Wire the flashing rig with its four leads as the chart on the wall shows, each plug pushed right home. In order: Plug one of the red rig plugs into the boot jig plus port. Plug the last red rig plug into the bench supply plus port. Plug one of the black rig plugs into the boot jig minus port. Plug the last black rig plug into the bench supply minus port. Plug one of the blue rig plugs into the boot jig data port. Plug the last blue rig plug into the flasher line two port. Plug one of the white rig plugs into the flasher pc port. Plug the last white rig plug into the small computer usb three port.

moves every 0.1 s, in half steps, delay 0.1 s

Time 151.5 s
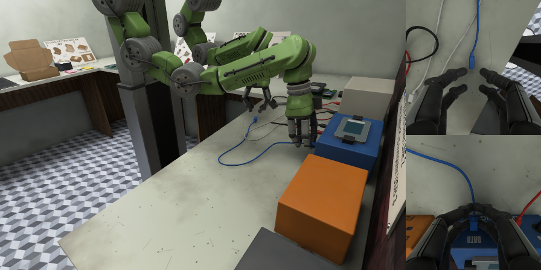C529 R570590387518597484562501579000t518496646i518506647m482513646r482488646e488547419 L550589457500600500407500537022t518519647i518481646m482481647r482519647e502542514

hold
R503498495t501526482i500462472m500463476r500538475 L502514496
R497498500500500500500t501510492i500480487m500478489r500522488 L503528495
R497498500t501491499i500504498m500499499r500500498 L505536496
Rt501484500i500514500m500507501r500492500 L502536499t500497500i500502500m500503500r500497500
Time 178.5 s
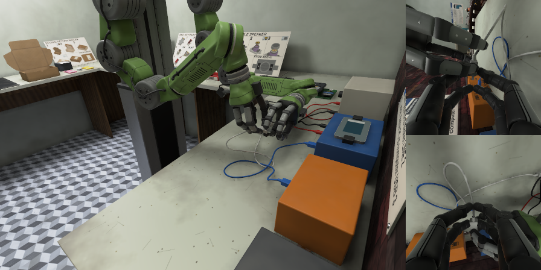C529 R535577391532595494562484577000t518493648i518507647m482513646r482488646e456556426 L546577384439517423510598514011t519513646i518486646m482493645r482508645e529560486

Lt500504501m500490501
Ri500461469 Li500498501r500506501
L500498503
L506496508i500501500r500502500
L514496514m500499501
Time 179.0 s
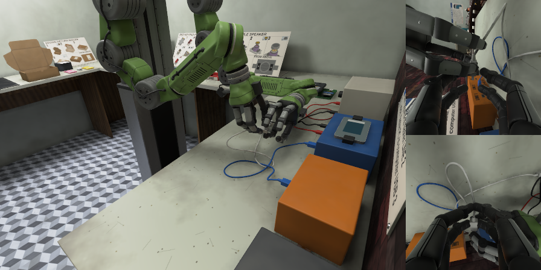C529 R535577391532595494562484577000t518496646i518505646m482513646r482488646e456556426 L546577384439517423510598514023t519519647i518480647m482482646r482517646e529560486

L527500527
R497498500 L539506538500498500500
R492502484498500501500 L540514550506490495500
R484506461497500503500 L534518555512480490500
R474510426495502504500 L521512560526464484500
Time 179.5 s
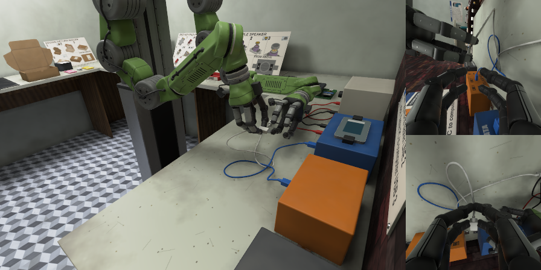C529 R535577390532595494562484577000t518496646i518505646m482513646r482488646e456556426 L553578390440518422510598515022t519519647i518481647m482481647r482519646e530560490

R464514398491502505500 L510500564538450480500
R457518380489500506500 L502492563545440482500
R456520373489500506500 L502490560548436487500
R460522375489500506500 L504492556552436491500
R468524384489500506500 L506498552553436498500
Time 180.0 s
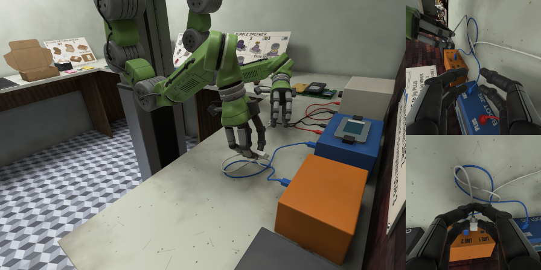C529 R525582363527595488562492578000t518496646i518505646m482513646r482488646e459555418 L558580408484554417509584553022t519519647i518481647m482481647r482519646e509563507

R487528408491500505500 L506502549552434504500
R504528435493502503500 L508502548552434510500
R512522464 L509502549551434515500
R512514483 L509504549549434522500
R507506497 L509504549546436527500e537466447
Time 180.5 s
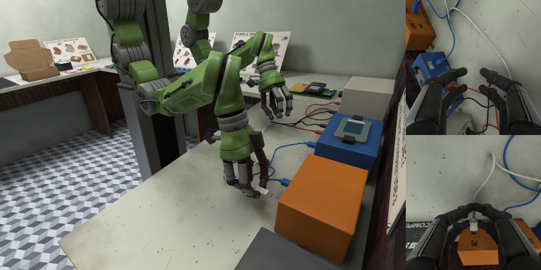C529 R523588341523596483563498578000t518496646i518505646m482513646r482488646e463554408 L561581421518584449469554578022t519519647i518481647m482481647r482519646e506557508

L510508554542436530500
L514516561536442532500
L515524565528450531500
L512524560517464525500
L508520545510478515500
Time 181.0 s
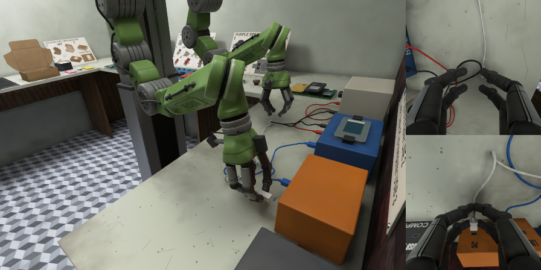C529 R524590340523596482563499578000t518496646i518505646m482513646r482488646e463554408 L565586438507600495417509556022t519519647i518481647m482481647r482519646e514547499

L502512524505490506500
L499502508
hold
hold
R505500496498498501500
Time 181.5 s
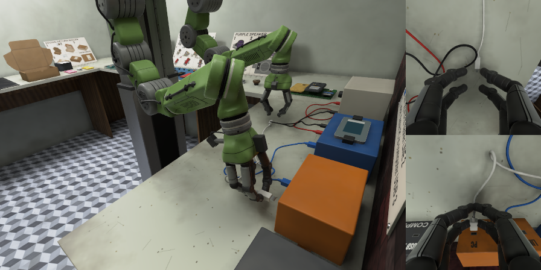C529 R524590340524596482563499578000t518496646i518505646m482513646r482488646e463554408 L566589445500600499412500547022t519519647i518481647m482481647r482519646e515545499

R511500491497498503500
R511500491497498503500
R506500492497498503500
R505498493
R505498496
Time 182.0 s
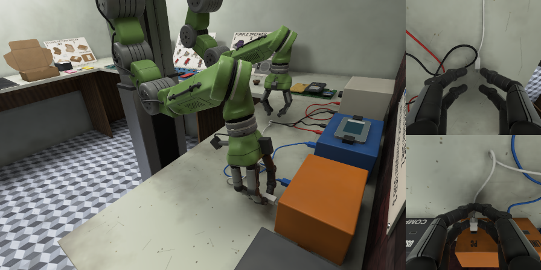C529 R526590338522596481562502579000t518496646i518505646m482513646r482488646e465553406 L566589444500600500412500547022t519519647i518481647m482481647r482519646e515545499

R506498498
R507498497
R508498494
R508498494
hold
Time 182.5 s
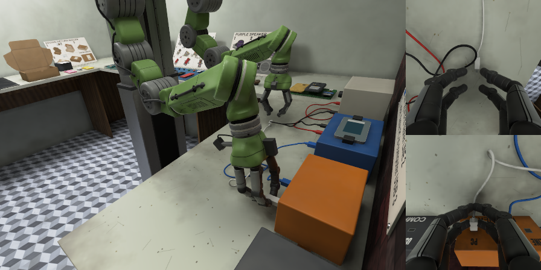C529 R527590337522596481562502579000t518496646i518505646m482513646r482488646e466553405 L566589445500600500412500547022t519519647i518481647m482481647r482519646e515545499

R505498496
hold
L500500500
R505496496
R508496494
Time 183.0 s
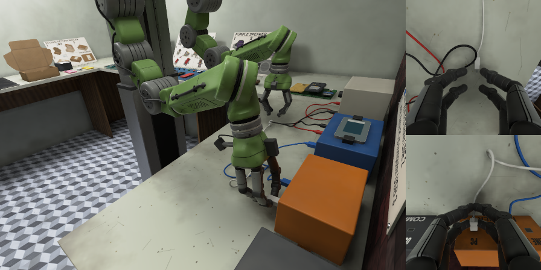C529 R528590336522596481562502579000t518496646i518505646m482513646r482488645e467553405 L566589445500600500412500547022t519519647i518481647m482481647r482519646e515545499

R512496490
R516496487
R516496487
hold
hold
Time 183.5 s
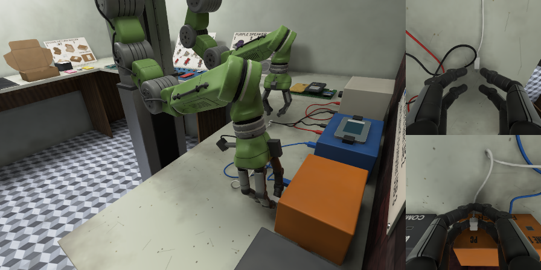C529 R529590335522596481562502579000t518496646i518505646m482513645r482488645e468552403 L565589445500600499412501547022t519519647i518481647m482481647r482519646e515545499

hold
R505498496t501529480i500461469m500461474r500539474 L503512507
R500498500t501520487i500471480m500470483r500530483 L501524517
R498500501t501500496i500494494m500490495r500510495 L499532524501498502500
R500498500t501486500i500512500m500505501r500494501 L497536525
